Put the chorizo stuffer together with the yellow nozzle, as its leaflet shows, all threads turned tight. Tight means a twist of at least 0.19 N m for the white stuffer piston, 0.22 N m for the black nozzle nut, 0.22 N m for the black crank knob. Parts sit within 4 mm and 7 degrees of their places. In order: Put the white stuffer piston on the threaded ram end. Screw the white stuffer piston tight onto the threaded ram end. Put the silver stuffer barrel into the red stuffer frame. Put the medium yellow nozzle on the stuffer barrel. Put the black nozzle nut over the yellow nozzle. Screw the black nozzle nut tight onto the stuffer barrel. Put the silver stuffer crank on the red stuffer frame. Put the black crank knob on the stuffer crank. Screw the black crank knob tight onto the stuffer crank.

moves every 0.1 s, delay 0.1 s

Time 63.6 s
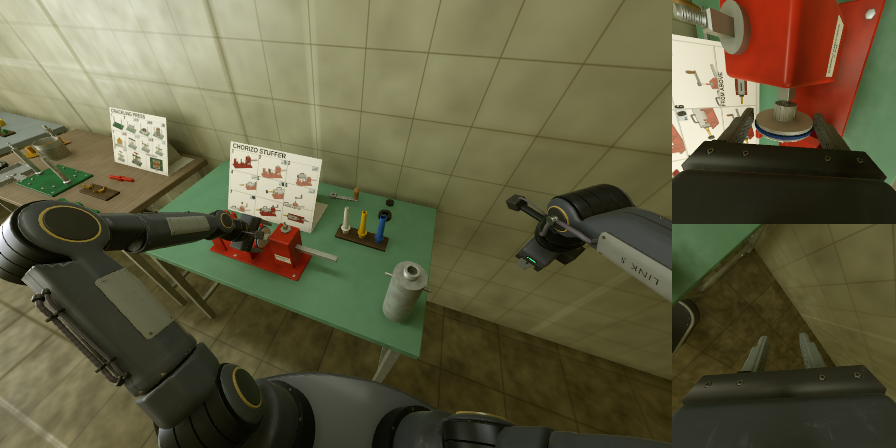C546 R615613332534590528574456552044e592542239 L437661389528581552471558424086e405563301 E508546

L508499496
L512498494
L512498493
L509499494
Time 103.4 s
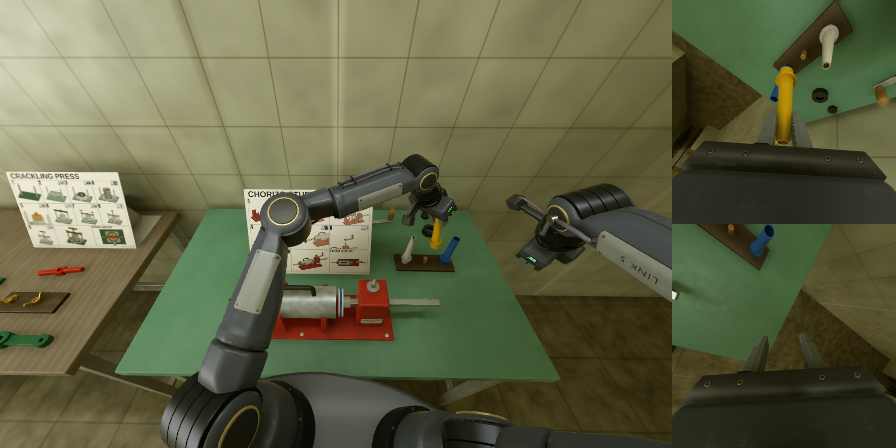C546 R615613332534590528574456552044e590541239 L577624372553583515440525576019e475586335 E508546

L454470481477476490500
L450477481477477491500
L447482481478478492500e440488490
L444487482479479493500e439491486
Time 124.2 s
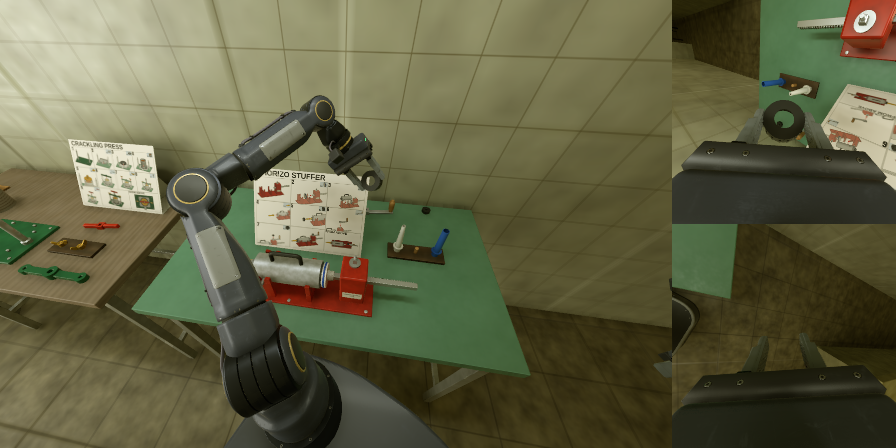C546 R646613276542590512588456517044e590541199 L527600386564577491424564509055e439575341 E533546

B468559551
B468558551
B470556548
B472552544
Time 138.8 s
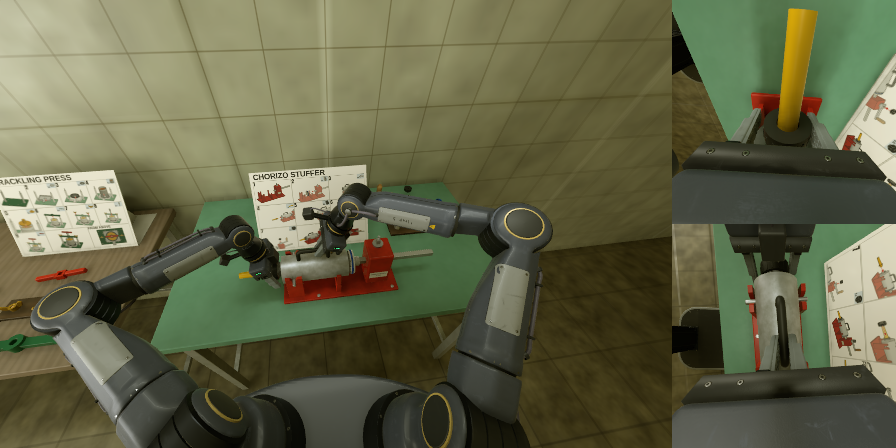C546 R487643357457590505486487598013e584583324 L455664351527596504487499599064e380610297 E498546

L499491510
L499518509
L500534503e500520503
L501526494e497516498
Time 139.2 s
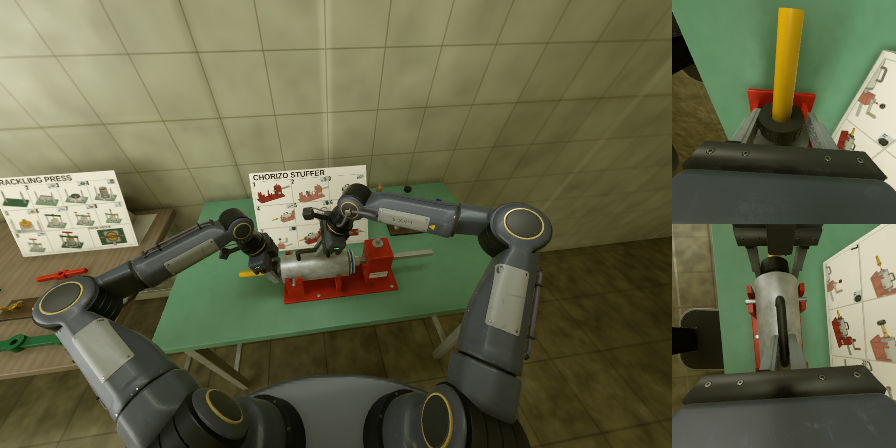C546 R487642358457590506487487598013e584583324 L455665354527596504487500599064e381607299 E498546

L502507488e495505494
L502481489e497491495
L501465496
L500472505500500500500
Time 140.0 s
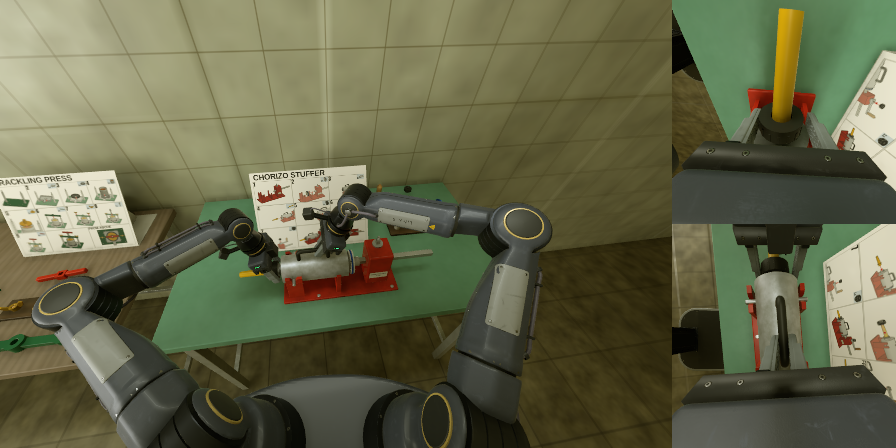C546 R487643358457590506487487598013e584583324 L454665354527596504487500599064e381607299 E498546

L502507488e496505495
L502481489e497491495
L501465496
L500472505
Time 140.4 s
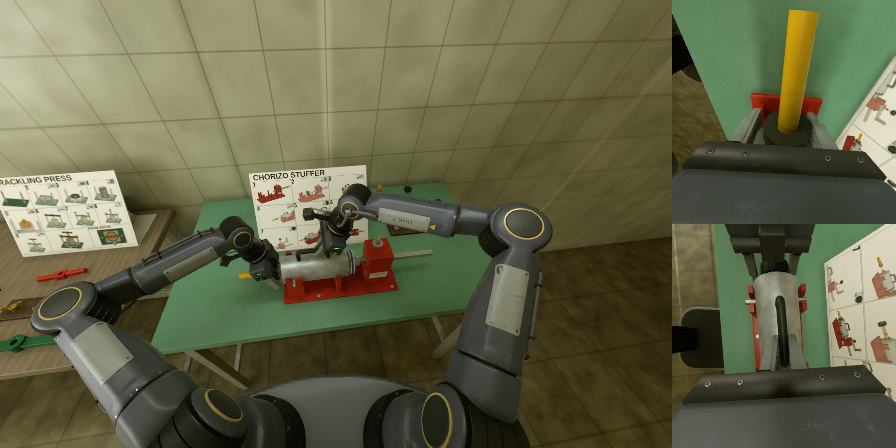C546 R487643357457590505486487598013e584584324 L455665351527596505487499599064e380610297 E498546

L500491511
L500518509
L500534502e500521503
L501526494
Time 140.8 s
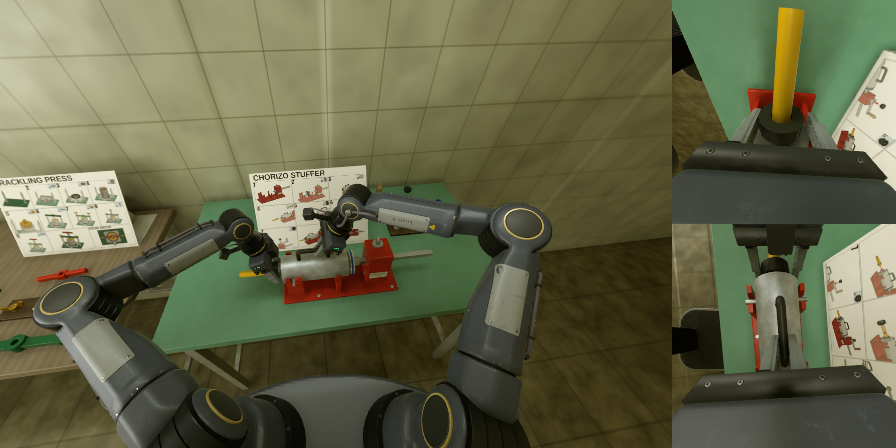C546 R487643358457590506487487598013e584583324 L455665354527596504487500599064e381607299 E498546

L502507488
L502481490
L501465496e501482498
L500472504e503488502
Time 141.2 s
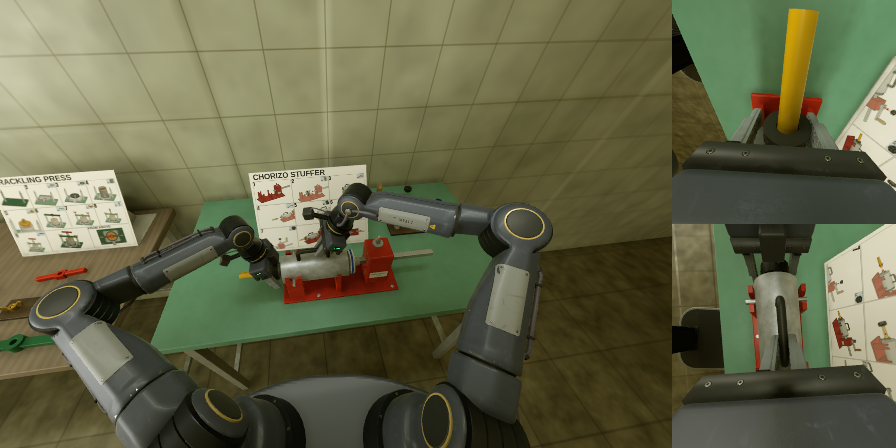C546 R487642357457590505486487598013e584583324 L455664351527596504487499599064e380609297 E498546

L499493510e504500506
L499518510e503513507
L500534503e500521504
L501527494
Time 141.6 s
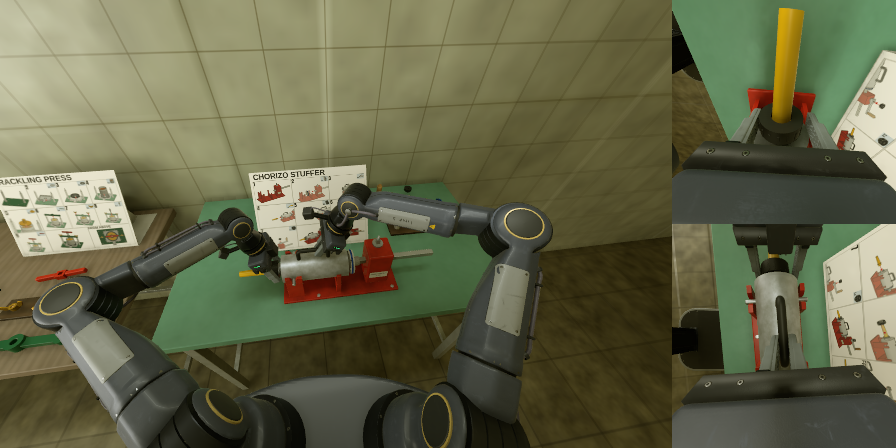C546 R487642358457590506487487598013e584583324 L455665354527596504487500599064e381608299 E498546

L502507488
L502481489
L501464496
L500472504e503489502
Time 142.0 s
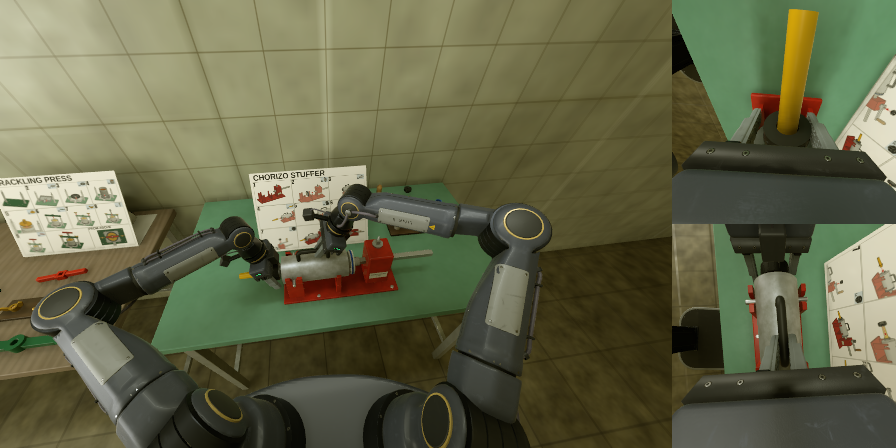C546 R487643357457590505486487598013e584584324 L455665351527596505487499599064e380610297 E498546

L499492510
L500518509
L501533503
L501526494
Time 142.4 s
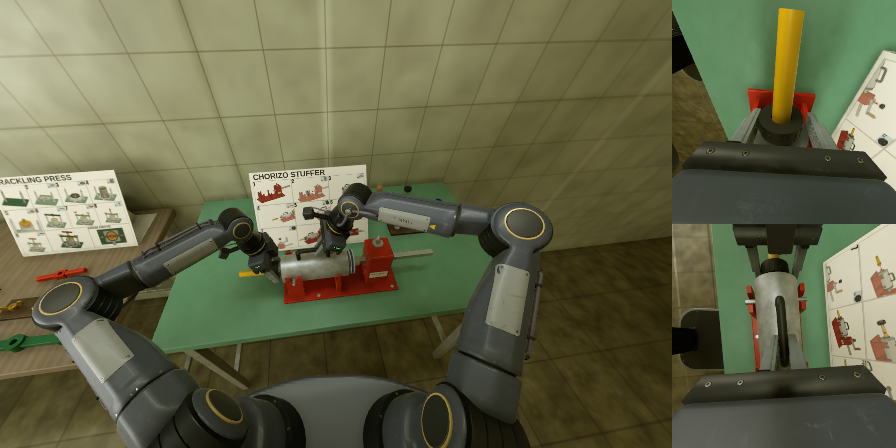C546 R487642358457590506487487598013e584583324 L455665354527596504487500599064e381607299 E498546

L502507488e496506495
L502481490e497493495
L501465495e500482497
L501472497
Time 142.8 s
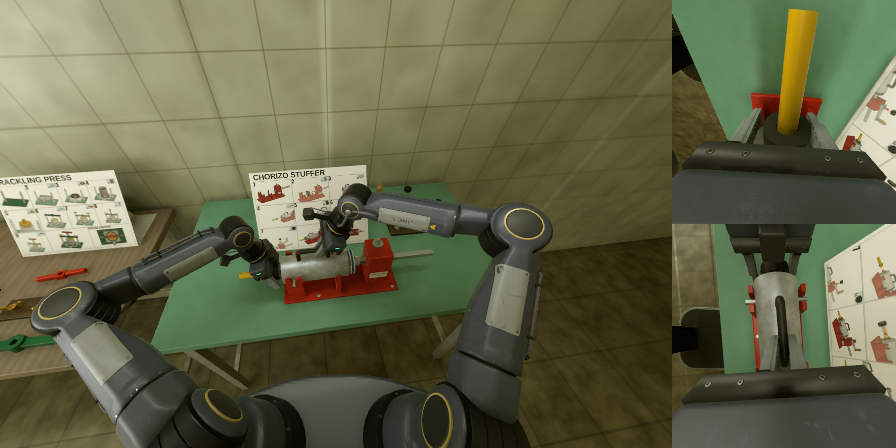C546 R487643357457590505486487598013e584583324 L455664351527596504487499599064e380610297 E498546

L501490497
L501498498
hold
L501499499
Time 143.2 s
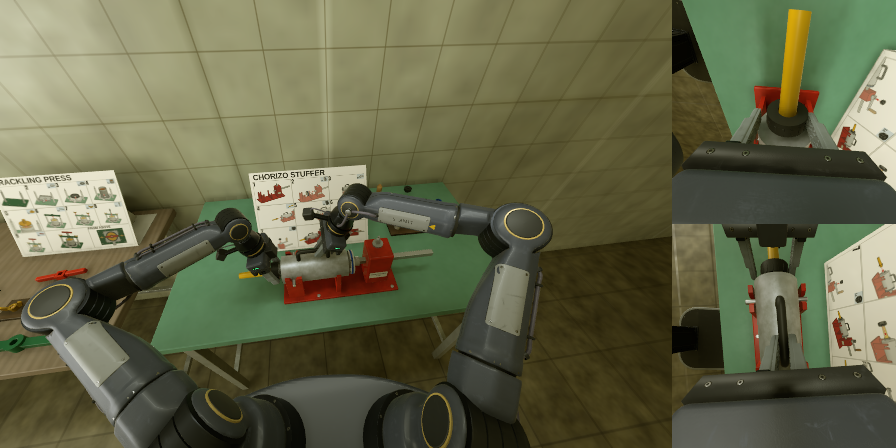C546 R487643357457590505486487598013e584583324 L455660351527596505487499599064e380605296 E498546

L500499505
L499502511
L499519509
L500534502e500520503
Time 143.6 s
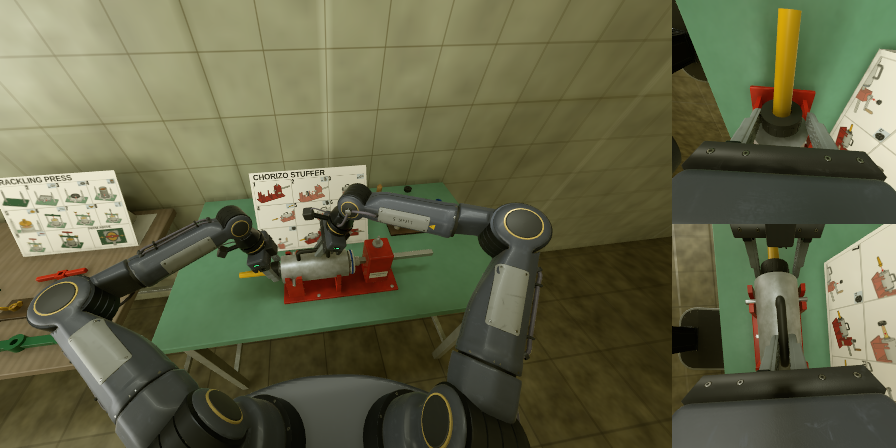C546 R487643358457590506487487598013e584583324 L455661354527596504487500599064e381606298 E498546

L501527494e497517498
L502507488e497505496
L502481489e497490495
L501465495e501481498
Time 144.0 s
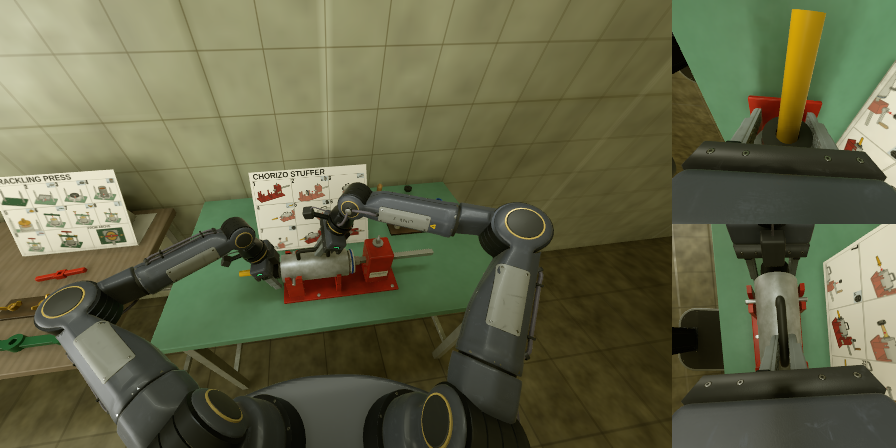C546 R487642357457590506486487598013e584583324 L455668352527596504487499599064e380611297 E498546

L500472505e504487503
L499491511
L499518509
L500534502
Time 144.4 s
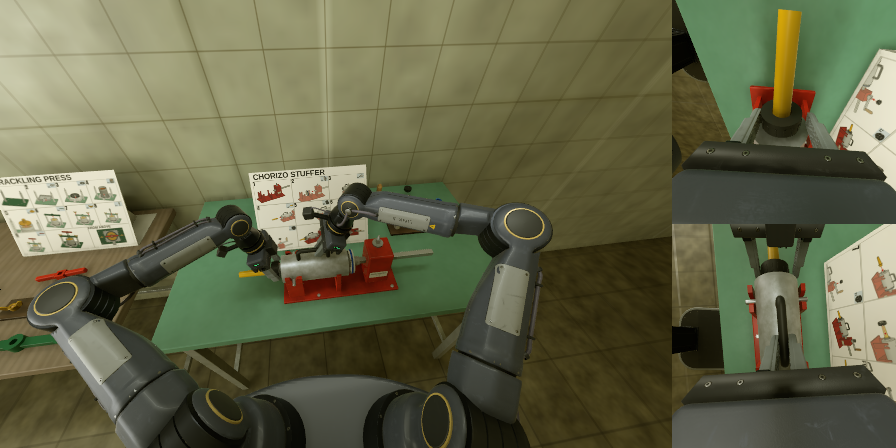C546 R487642358457590506487487598013e584583324 L455660354527596504487500599064e381606298 E498546

L501527494e497515498
L502506488e496505495
L502481489e497492495
L501465496
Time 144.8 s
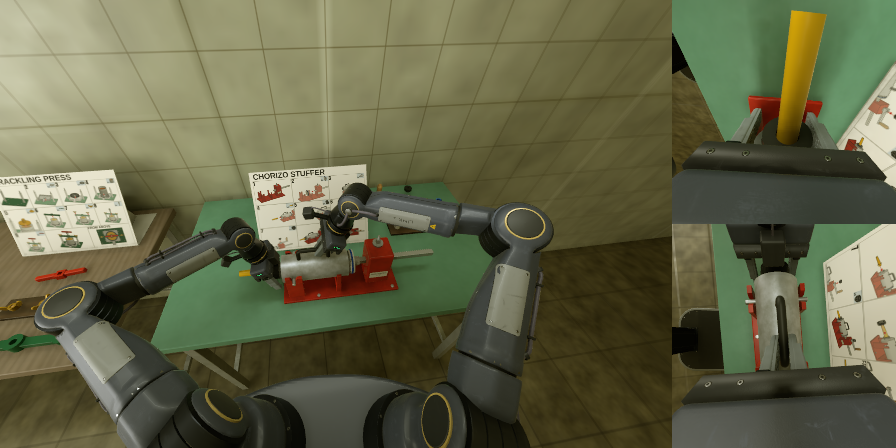C546 R487642357457590505486487598013e584583324 L455668351527596504487499599064e380611297 E498546

L500473505
L500491511
L499518509
L500535503e500520503
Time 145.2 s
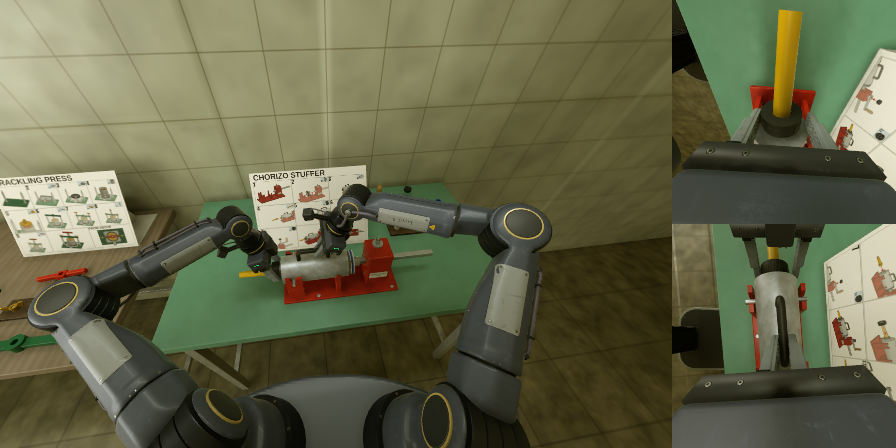C546 R487643358457590506487487598013e584583324 L455661354527596504487500599064e381606298 E498546

L501528494e497517498
L502507488e495506494
L502481489e497491495
L501465496
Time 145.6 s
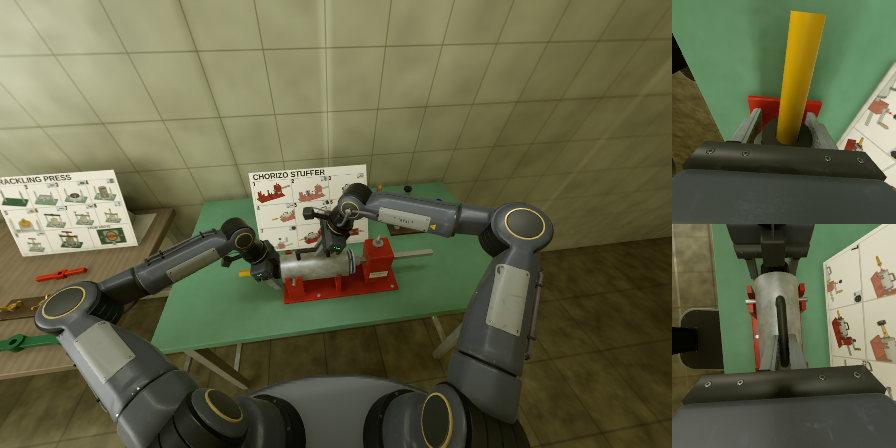C546 R487642357457590505486487598013e584583324 L455668351527596504487499599064e380611297 E498546

L501471505
L499491511
L499518509
R501501500 L500535504e500520503
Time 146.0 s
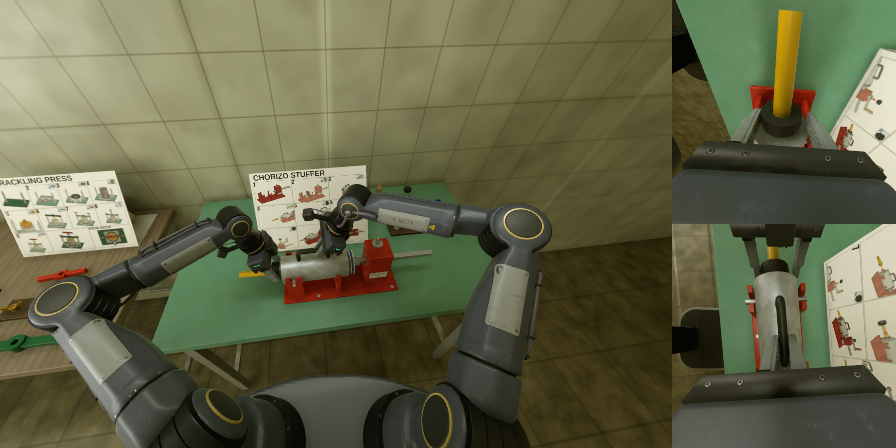C546 R487643358457590506487487598013e584583324 L455661354527596504487500599064e381606298 E498546

L500529502e499518501
L500511501e500508501
Le500503501
hold
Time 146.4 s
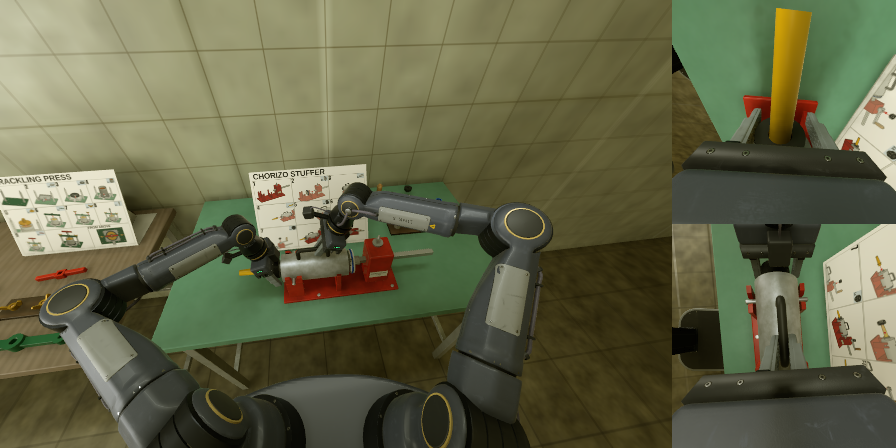C546 R487642358457590506487487598013e584583324 L455669355527596504487500599064e381611299 E498546

hold
L500493499
L500485497
L501480495
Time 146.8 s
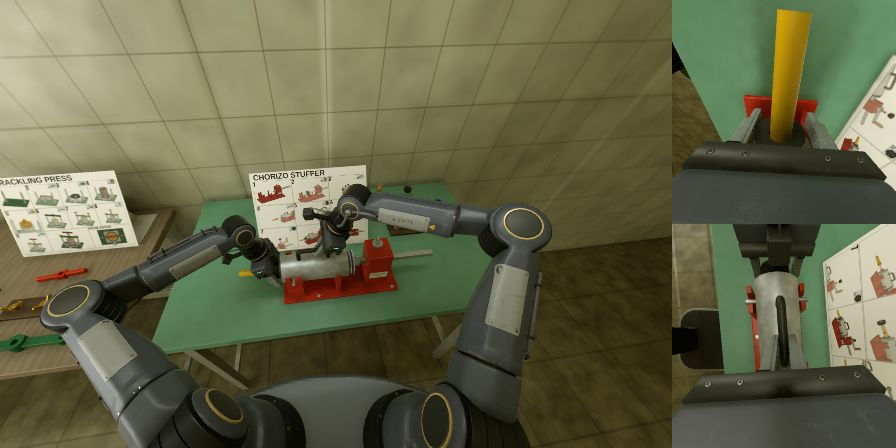C546 R487643358457590506487487598013e584583324 L454668354527596504487499599064e381611299 E498546

L502482494
L501489496
hold
hold
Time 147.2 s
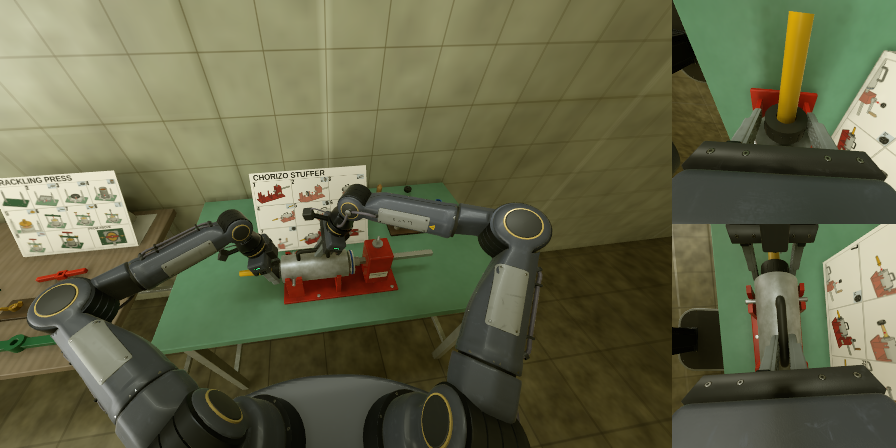C546 R487643358457590506487487598013e584583324 L455662353527596504487499599063e381607297 E498546

hold
L501500499500500500460
L501500499500500500460
L501499499500500500460
L501499499500500500460
L501499499500500500490
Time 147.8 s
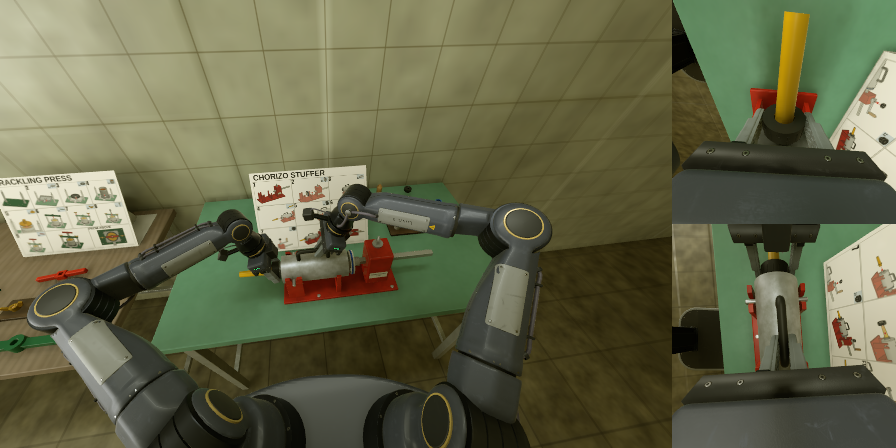C546 R487643358457590506486487598013e584583324 L455662353527596504487499599056e381607297 E498546

L501499499500500500490
L501499500506500501490
L500499501515500502500e492499487
L500499502524500503500
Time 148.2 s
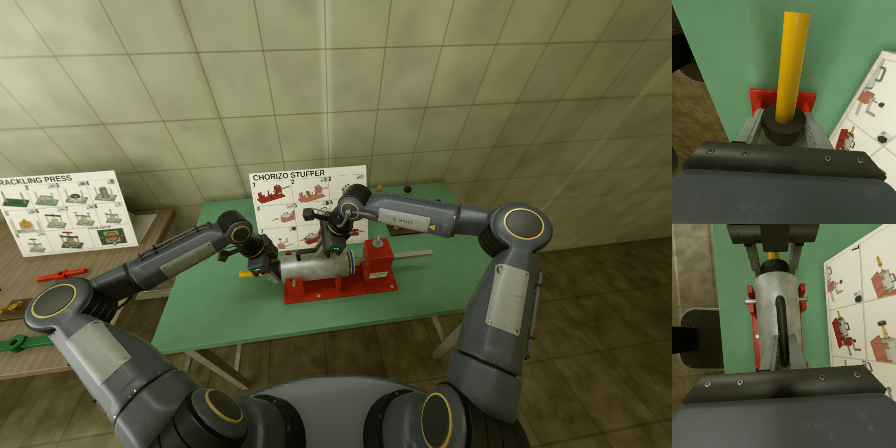C546 R487643358457590506486487598013e584583324 L455663353526596509486495599056e380606297 E498546

L500498502527500504500
L500498502527501504500e490498480
L500499501526501504500
L501498500520501503500
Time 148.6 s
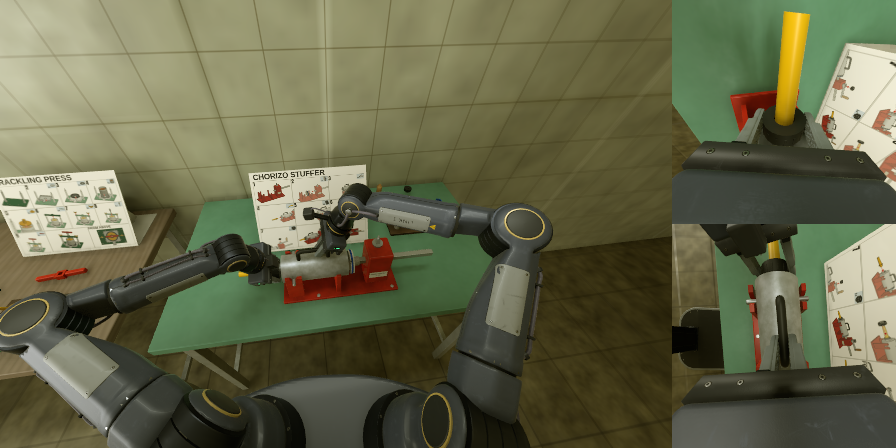C546 R487642358457590505486487598013e584583324 L454662354522588542487460591056e376604289 E498546

L501497498511501501500
L501498498505501500500
hold
L501498498504500501500
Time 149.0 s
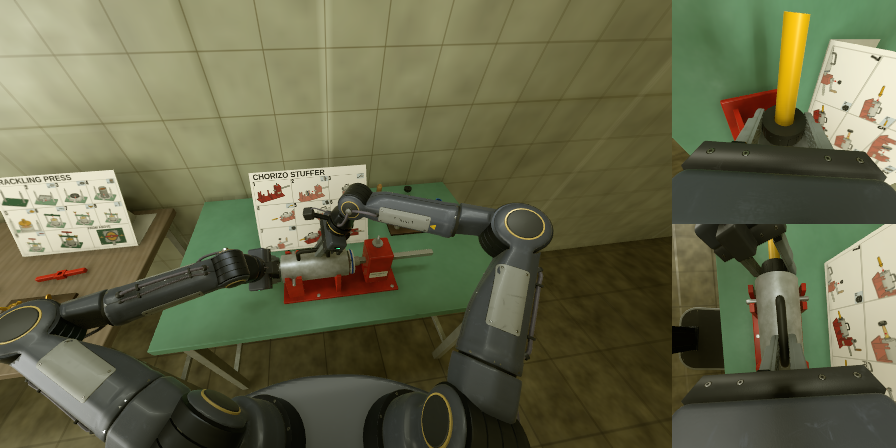C546 R487642357457590505486487598013e584583324 L454662355521583552488449585055e374605286 E498546

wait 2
R501501500500501499540 L501498498503500500517
R501501500500501499540
R501501500500501499540
R501501500500501500540
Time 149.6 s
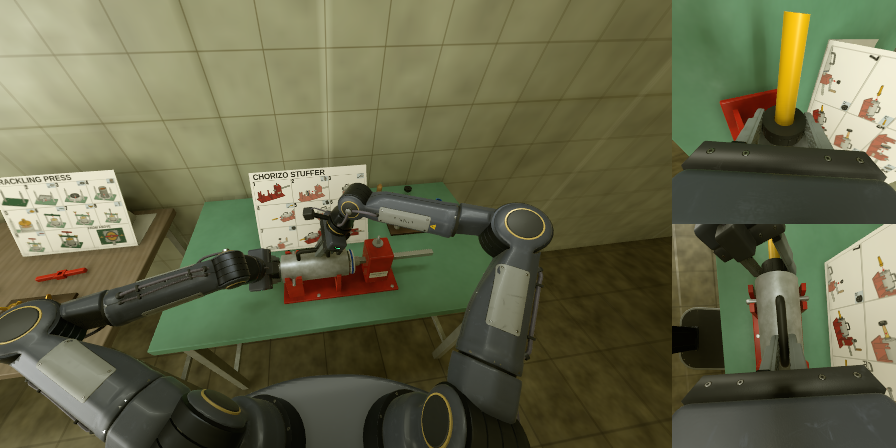C546 R487642357457590505486488598013e584583324 L454661355520582553488448585055e374605286 E498546

R500501500500501500540
R500499500501501500528
L500500499
R501499499500500500500
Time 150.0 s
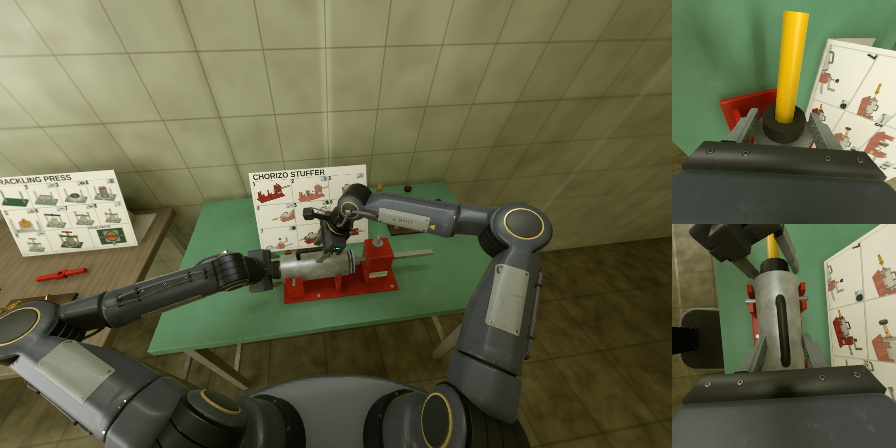C546 R487643358457590506487487598056e584583324 L454661354520581555488447584072e374606285 E498546

R502497498 L500498498e500503500
R507486498 L498489492e498495493
R512473497 L495478485e496484484
R517460496 L492467481499498500500e496475478
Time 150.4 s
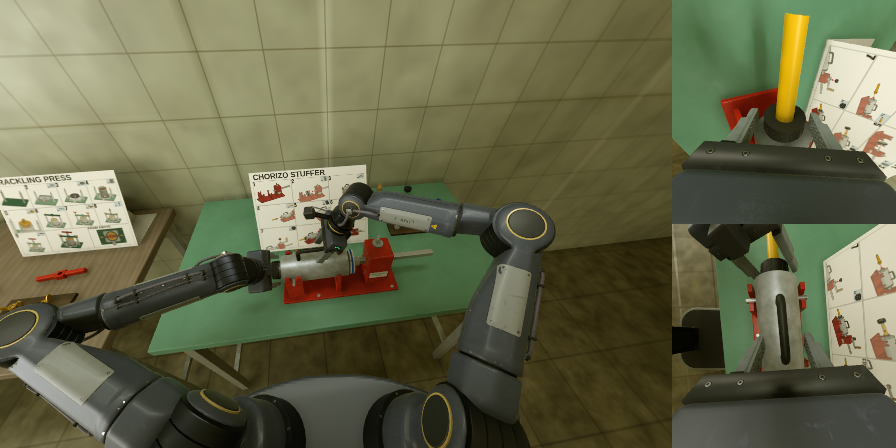C546 R488641357457590506487488598056e585582323 L454660353520581555488446584072e373605283 E498546

R522454496499502499500 L487461480497493499500e498471475
R534462494498504498500 L476462487494483497500e500469474
R545474491498506498500 L465464495492475496500e502471476
R554486489498506497500 L458466499491470496500e504472478
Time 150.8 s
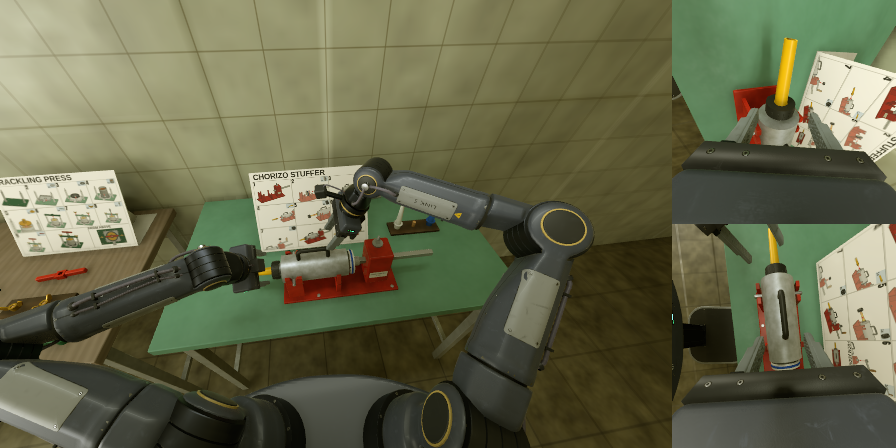C546 R498624356458591506490489599056e591575315 L447645346515583553477450584072e372593273 E498546

R557494488497506497500 L455468498492469496500e505475479
R558498489497507497500 L453468499494468497500e506476479
R559499488497507497500 L453469498495468498500e508476481
R557499488497506498500 L453471498497469498500e510477484
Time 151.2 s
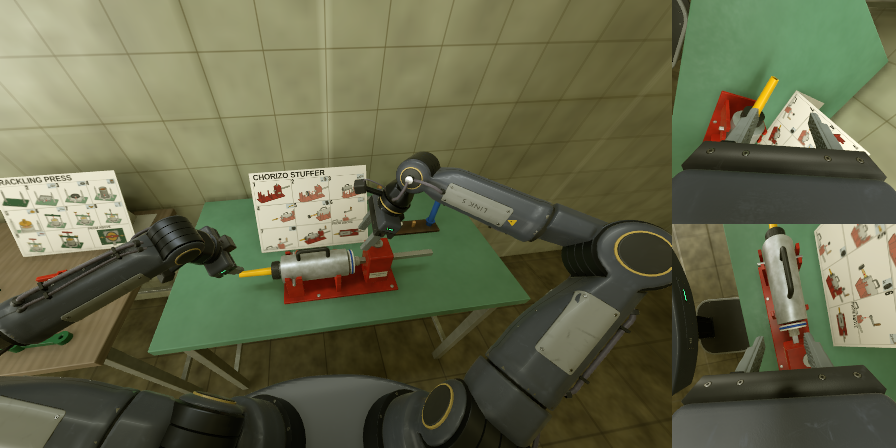C546 R522620352463592507499492600056e605570299 L428631346498588547439462569072e374582263 E498546

R558498489498506498500 L453471499498468499500e510477486
R558497489498506497500 L456474498499469499500
R558496488498507497500 L461477498500471500500
R558493489498507497500 L469482498501475501500
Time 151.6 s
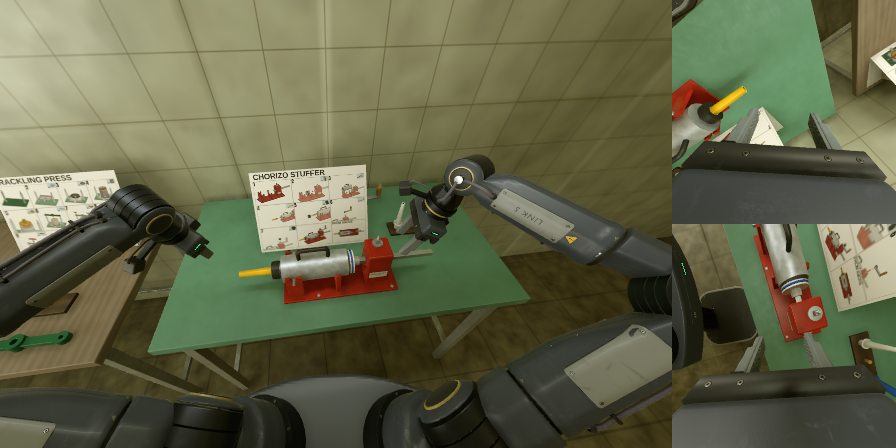C546 R546618347466594507508495600056e615569282 L408619345481590538413466536072e378573257 E498546

R557492489498507497500 L478487498501480501500
R551490490498506497500 L489493499501489501500
R547489491498506498500 L496497499
R539489492498505498500
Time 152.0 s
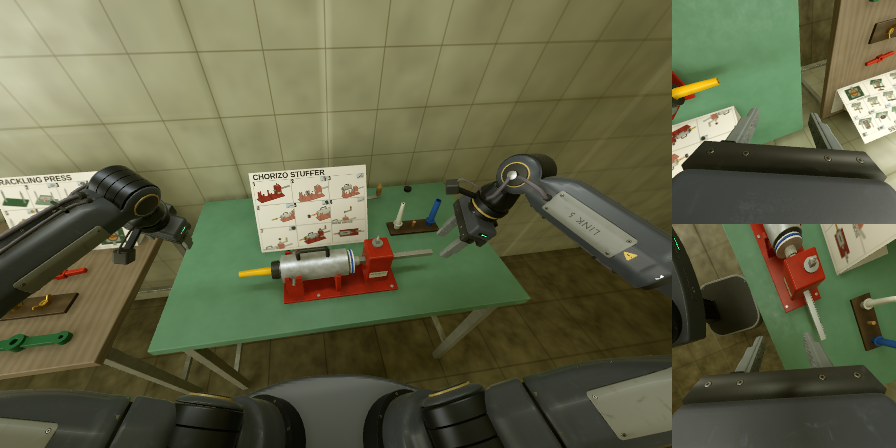C546 R570615343471595508518497598056e618568267 L398613345470590532407466509072e382567256 E498546

R531490493498505498500
R518493496
R505498498500501499500
hold
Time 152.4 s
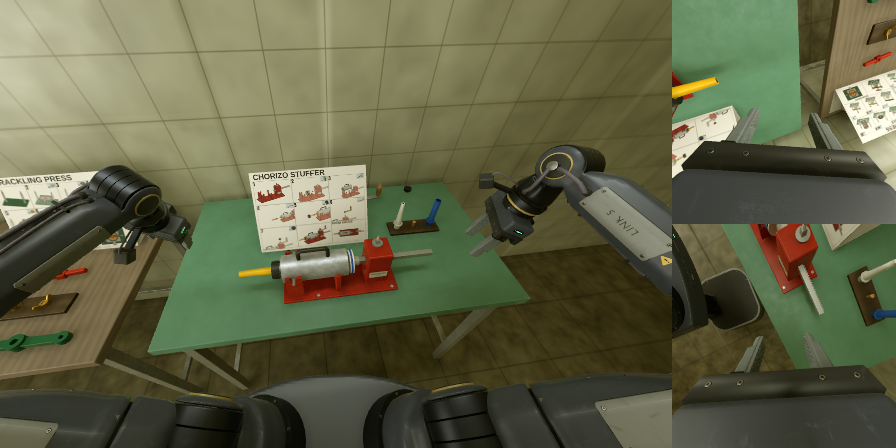C546 R583611341473596508525499597056e619568262 L398613345469590532407465509072e382566256 E498546

R500500499
hold
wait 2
R499500499 L499500498
hold
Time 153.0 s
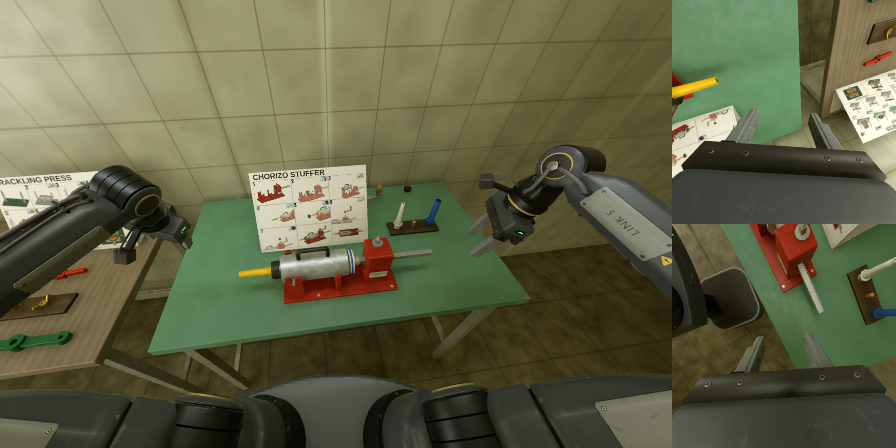C546 R583611341474596508525499597056e619568262 L398613345469590532407465509072e382566256 E498546

hold
hold
L500499499 B500499503
B501495512
B503489524
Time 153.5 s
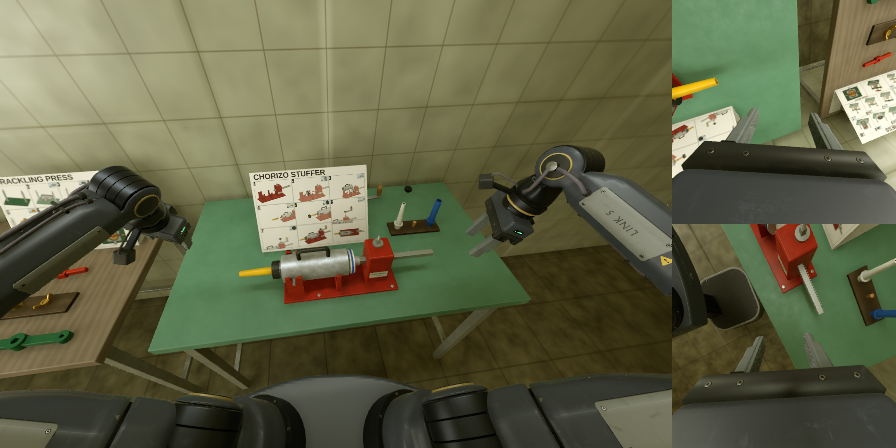C546 R583611341474596508525499597056e619568261 L398613345470590532407465509072e382567256 E498546

B505482536
B507477546
B509473557
B510470565
